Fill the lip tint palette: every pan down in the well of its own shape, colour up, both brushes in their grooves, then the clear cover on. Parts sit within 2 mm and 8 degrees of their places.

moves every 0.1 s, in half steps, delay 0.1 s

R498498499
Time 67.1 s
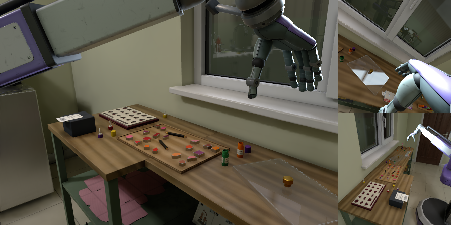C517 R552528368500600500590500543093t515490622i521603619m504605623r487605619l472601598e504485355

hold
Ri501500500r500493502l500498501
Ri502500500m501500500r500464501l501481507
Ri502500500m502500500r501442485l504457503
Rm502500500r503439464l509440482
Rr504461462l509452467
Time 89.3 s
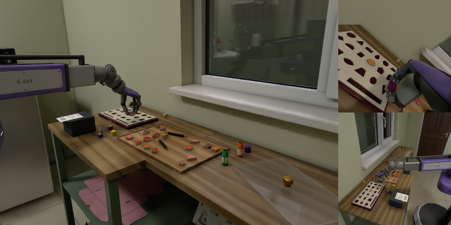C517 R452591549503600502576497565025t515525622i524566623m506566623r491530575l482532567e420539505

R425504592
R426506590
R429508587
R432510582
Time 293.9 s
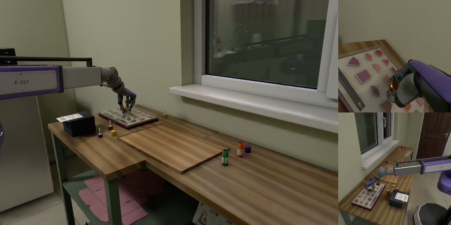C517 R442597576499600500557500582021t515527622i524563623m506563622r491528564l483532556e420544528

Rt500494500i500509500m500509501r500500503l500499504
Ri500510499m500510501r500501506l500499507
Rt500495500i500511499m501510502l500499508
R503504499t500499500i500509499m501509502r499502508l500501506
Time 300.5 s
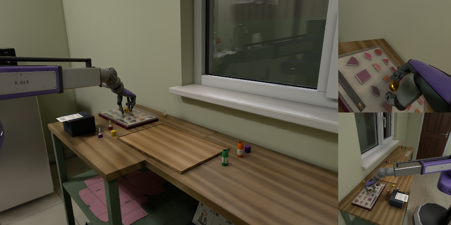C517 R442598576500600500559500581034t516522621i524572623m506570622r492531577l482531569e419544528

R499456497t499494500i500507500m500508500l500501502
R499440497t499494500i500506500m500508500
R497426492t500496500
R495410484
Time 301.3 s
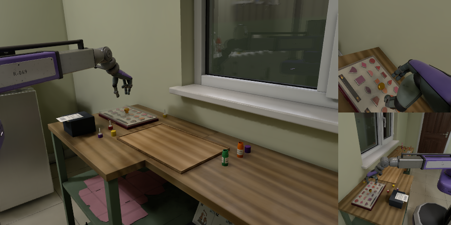C517 R439572569500600500559500581050t515515622i524580623m506580623r492532578l482533571e416524522

R462452417
R466470423
R471482435
R478490448
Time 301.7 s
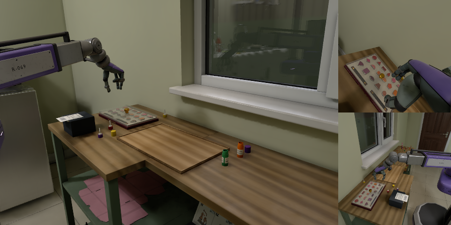C517 R433563554501600500559499581050t515515622i524580623m506580623r492532578l482533571e410516508

R485494465
hold
hold
hold
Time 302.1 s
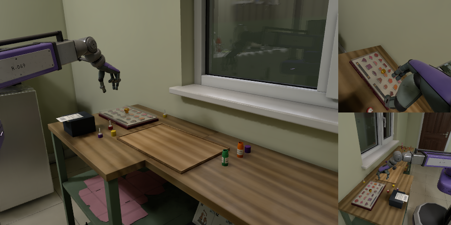C517 R430562548500600500559500581050t515515622i524580623m506580623r492532578l482533571e406515501

hold
hold
hold
hold
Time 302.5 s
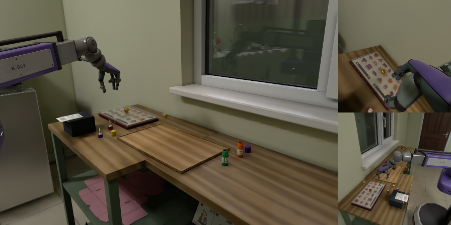C517 R430562549500600500559500581050t515515622i524580623m506580623r492532578l482533571e406515501

hold
hold
hold
hold
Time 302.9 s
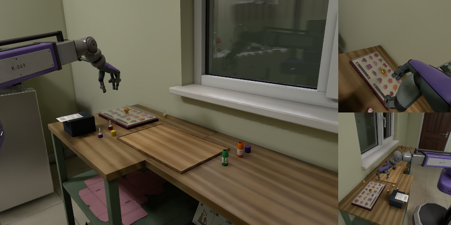C517 R430562548500600500559500581050t515515622i524580623m506580623r492532578l482533571e406515501

done
